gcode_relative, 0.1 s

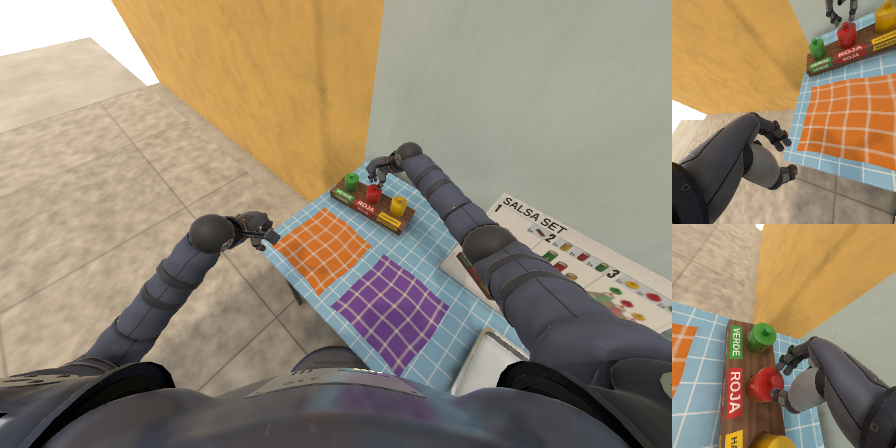R 719 -149 131, 0 0 -100, 94 34 0, 27, tips 16 25 125, 24 67 126, 7 68 125, -10 41 59, -22 40 54. L 444 199 181, 0 0 -100, -100 9 0, 28, tips 15 -25 125, 24 -68 125, 6 -68 125, -10 -40 66, -22 -39 60. Base. Head 0 55. Camera 122 0 721, 57 0 -82, 0 -100 0

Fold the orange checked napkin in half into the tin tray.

T1 G91 G1 X-0.9 Y0.9 Z10.9 A0.0 B0.0 C0.2 S28.7
T1 M100 (ring) 0.0 -0.5 2.3
T1 M100 (little) 0.6 -1.0 2.2
T2 G91 G1 X2.3 Y-8.0 Z-2.9 A0.2 B0.0 C4.0 S27.8
